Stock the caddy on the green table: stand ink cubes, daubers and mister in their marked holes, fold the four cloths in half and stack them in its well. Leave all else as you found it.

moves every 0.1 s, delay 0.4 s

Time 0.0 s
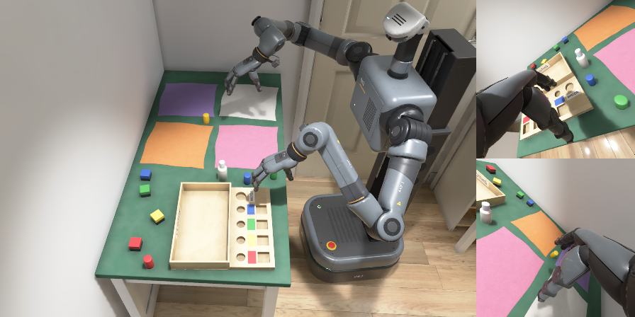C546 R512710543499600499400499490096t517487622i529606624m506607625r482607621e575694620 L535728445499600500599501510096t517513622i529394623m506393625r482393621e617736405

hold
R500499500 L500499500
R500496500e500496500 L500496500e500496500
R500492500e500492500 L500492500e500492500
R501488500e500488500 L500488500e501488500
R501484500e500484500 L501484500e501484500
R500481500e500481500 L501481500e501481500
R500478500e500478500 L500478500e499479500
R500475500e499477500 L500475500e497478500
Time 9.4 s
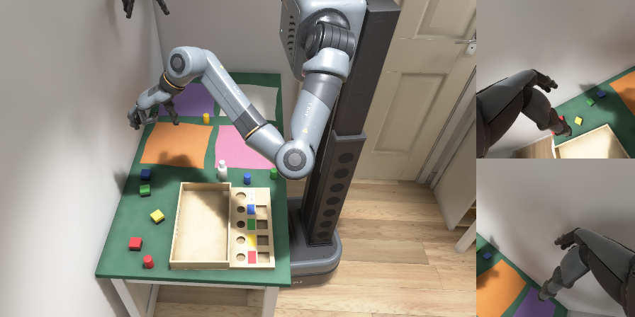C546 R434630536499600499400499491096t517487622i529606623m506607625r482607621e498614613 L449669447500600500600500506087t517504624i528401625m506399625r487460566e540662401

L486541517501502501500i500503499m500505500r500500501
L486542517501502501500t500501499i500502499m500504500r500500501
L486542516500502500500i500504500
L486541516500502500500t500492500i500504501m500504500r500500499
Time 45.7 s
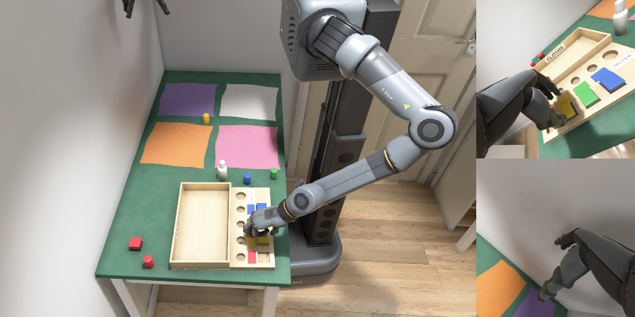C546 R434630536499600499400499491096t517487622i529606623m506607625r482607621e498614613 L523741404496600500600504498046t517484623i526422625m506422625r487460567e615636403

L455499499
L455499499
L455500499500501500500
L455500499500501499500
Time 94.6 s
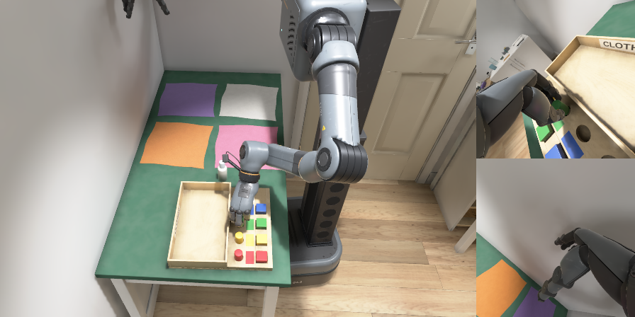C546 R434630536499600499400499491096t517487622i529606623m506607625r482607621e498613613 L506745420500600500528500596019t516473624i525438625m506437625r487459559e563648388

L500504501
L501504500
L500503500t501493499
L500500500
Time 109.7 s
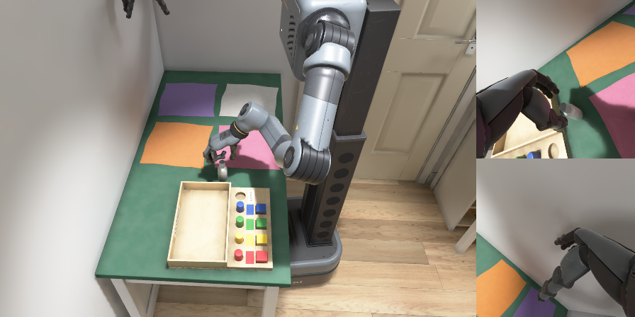C546 R434630536499600499400499491096t517487622i529606623m506607625r482607621e498613613 L491733474500600500600500509054t516488624i527418625m506418625r487460566e546656395

hold
hold
L500503500t500499500i500501500m500501500
L500507500t500498500i500502500m500502500
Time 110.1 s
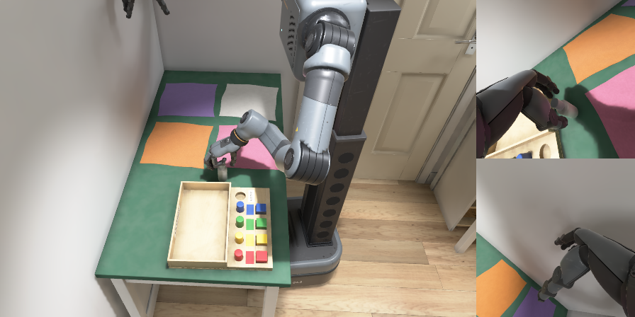C546 R434630536499600499400499491096t517487622i529606623m506607625r482607621e498613613 L491740474500600500600500509054t516488624i527418625m506418625r487460566e547659397

L500511500t501495500
L501513500t500498500m500502500e498503504
L501512500t500497500i500502500m500502500
L500508500t500501500i500501500
L500504500
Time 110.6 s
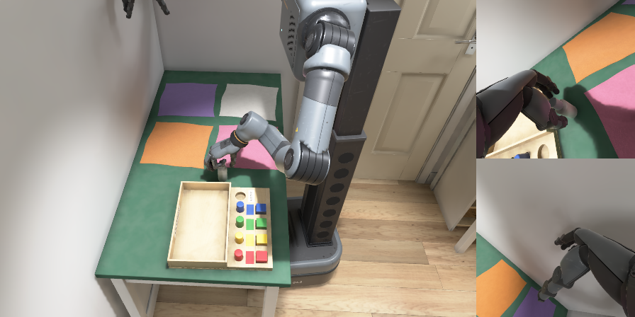C546 R434630536499600499400499491096t517487622i529606623m506607625r482607621e498613613 L491742474500600500600500510051t516487624i527419625m506419625r487460566e547660398

Lt500501500
hold
hold
Lt500495500i499506500m500506500
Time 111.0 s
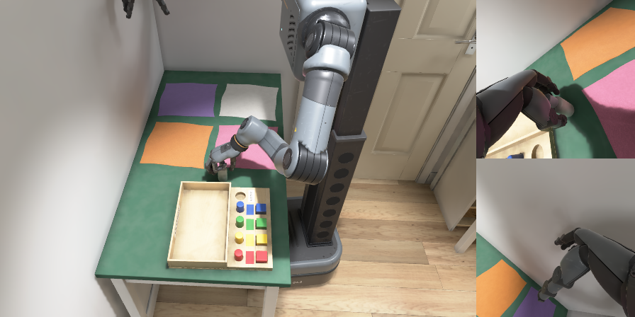C546 R434630536499600499400499491096t517487622i529606623m506607625r482607621e498613613 L491746474500600500600500509047t517485624i526421625m506421625r487460566e546661399

Lt500489500i499512500m500512500
Lt500488500i499513500m500513500
Lt500489500i499507500m500506500
Lt500501499i500503499m500503499
Lt501497499i500505499
Lt501493498i499507498m500504498r500500497
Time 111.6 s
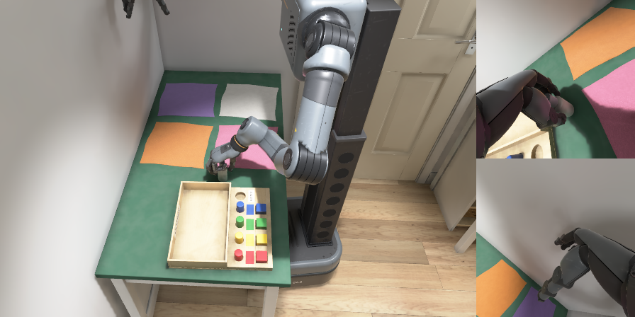C546 R434630536499600499400499491096t517487622i529606623m506607625r482607621e498613613 L491747474500600500600500510033t517479624i526429625m506429625r487460566e546661399

Lt501491498i500505499m500502499
Lt501490498i500505498m500503499r500500497
Lr500500497
Lt501492499i499506499r500500497
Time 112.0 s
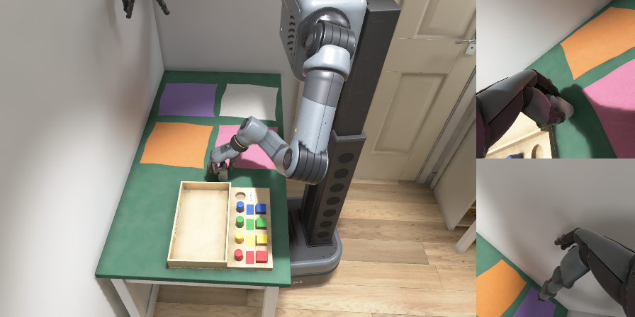C546 R434630536499600499400499491096t517487622i529606623m506607625r482607621e498613613 L491747474500600500600500510028t516478624i525432625m506434624r487460566e546661399

Lr500500497
hold
Lr500499497
hold
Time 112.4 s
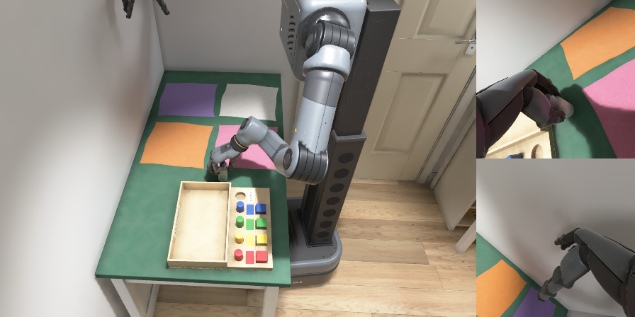C546 R434630536499600499400499491096t517487622i529606623m506607625r482607621e498613613 L491747474500600500600500510027t517476623i525432625m506434624r487460562e546661399

hold
L500496500r500499499
L500491500
L500486500
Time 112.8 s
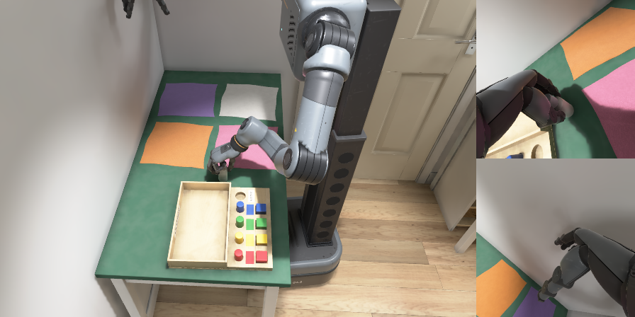C546 R434630536499600499400499491096t517487622i529606623m506607625r482607621e498613613 L491747474500600500600500510027t516477624i525433625m506434624r487459559e546661399

L500481501
L500476500
L501473498e498488491
L507476490e503482485
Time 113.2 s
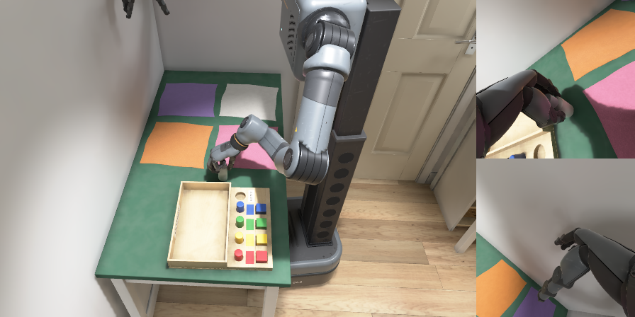C546 R434630536499600499400499491096t517487622i529606623m506607625r482607621e498613613 L491744474500600500600500510027t516477624i525433625m506434624r487458557e547661399

L513482479
L519490472
L522496469
L523500468
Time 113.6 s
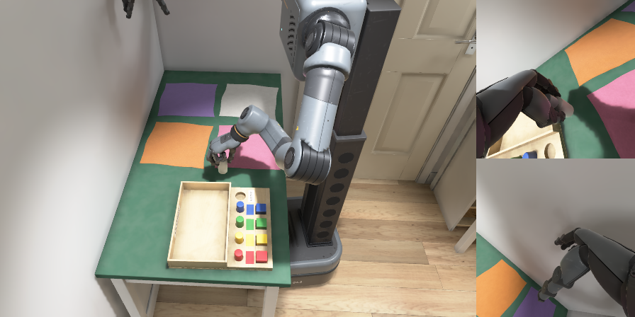C546 R434630536499600499400499491096t517487622i529606623m506607625r482607621e498613613 L492734473500600500600500509027t517477624i525433625m506434624r487458557e547657396

L522501468
L518506473e513476490
L514511480
L507516488
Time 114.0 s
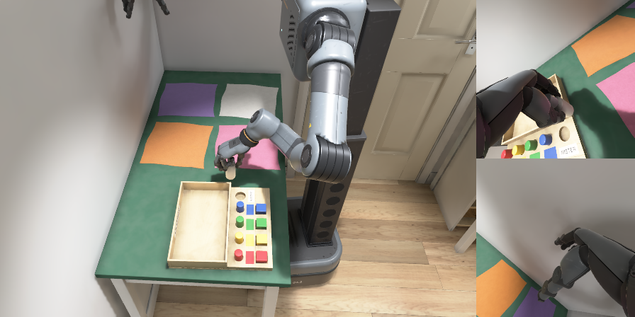C546 R434630536499600499400499491096t517487622i529606623m506607625r482607621e498613613 L499730463500600500600500509027t516477624i525433625m506434624r487458557e554646387

L503518495
L501515498
L500511499
hold
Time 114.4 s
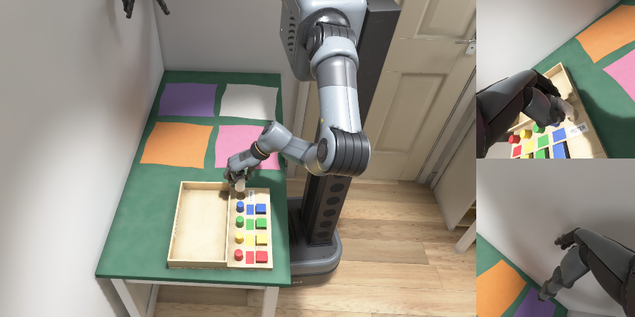C546 R434630536499600499400499491096t517487622i529606623m506607625r482607621e498613613 L507733450500600500600500510027t516477624i525433625m506434624r487458557e561636383

hold
L500500500
Lt501491498m500502500r500499499
hold
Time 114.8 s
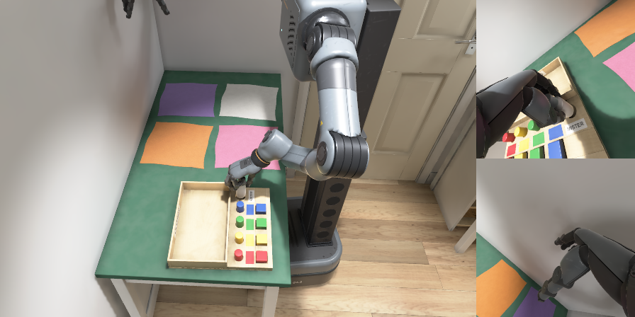C546 R434630536499600499400499491096t517487622i529606623m506607625r482607621e498613613 L507739449500600500600500509027t516477624i525433625m506434624r487458557e561639384

L500501500
L500502500
L500503500
L500503500
L500503501
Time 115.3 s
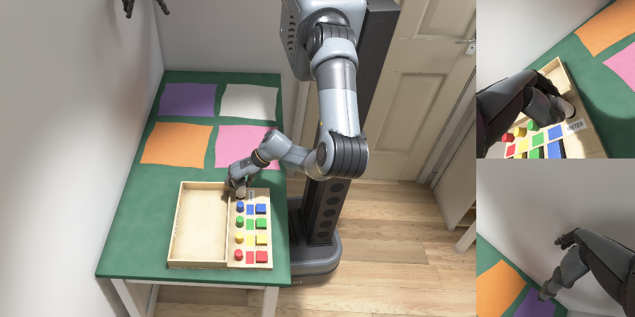C546 R434630536499600499400499491096t517487622i529606623m506607625r482607621e498613613 L507740449500600500600500509027t517476623i525432625m506434625r486457556e561640384

L501504501
L501504500
L500504500
L500504500
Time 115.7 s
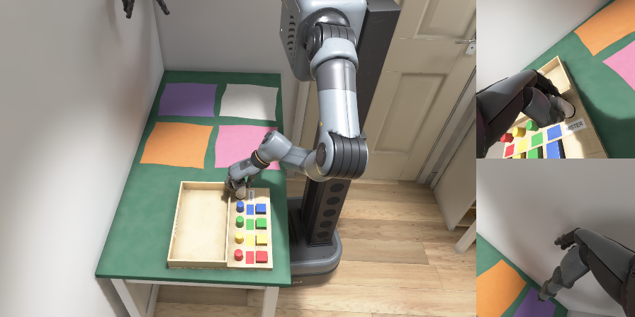C546 R434630536499600499400499491096t517487622i529606623m506607625r482607621e498613613 L507741449500600500600500509027t517476623i525432625m506434625r486457556e561641384

L500504500
L500504500
L500504500
L501503500
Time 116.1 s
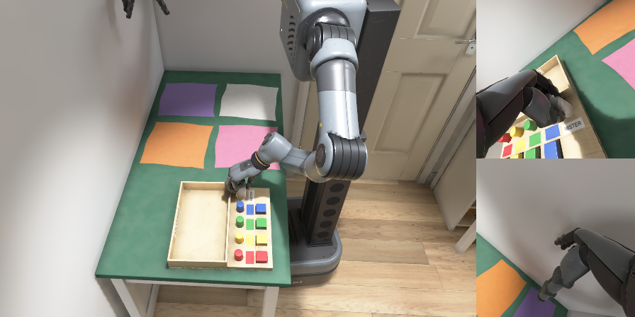C546 R434630536499600499400499491096t517487622i529606623m506607625r482607621e498613613 L507743450500600500600500509027t516476623i525432625m506434625r486457556e561642385

L501502500
L500501500
hold
hold
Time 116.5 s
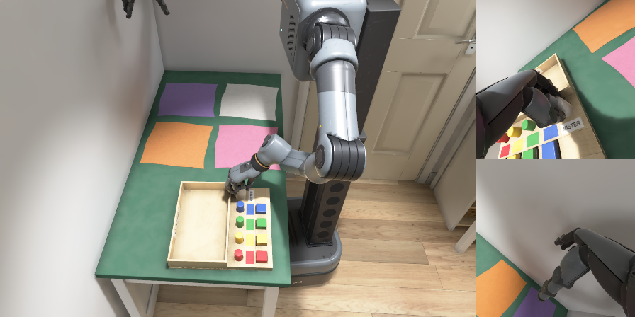C546 R434630536499600499400499491096t517487622i529606623m506607625r482607621e498613613 L507745449500600500600500509027t516476623i525432625m506434625r486457556e561643385

Lt501496499i500503499m500501499
L500500500t500499500i500501500m500501500
Lt500501500i500499500m500499500
L500499500t500501500i500498500m500498500
Lt500502500i500497500m500497500
Lt500503500i500497500m500497500
Lt500506500i501492500m500492500r500502504
